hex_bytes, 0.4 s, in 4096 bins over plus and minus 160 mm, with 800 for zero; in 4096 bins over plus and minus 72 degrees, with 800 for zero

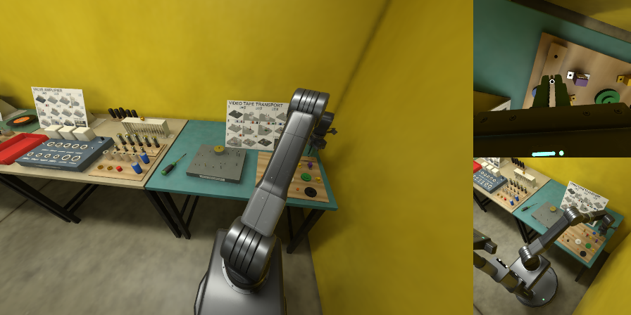R 431 623 689, 0 100 0, 25 0 -97, 8. Base. Head 8 43. Camera 1529, 0 69 72, 100 0 0

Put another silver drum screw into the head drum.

3AE68A7488008077D2FFF800800800800800
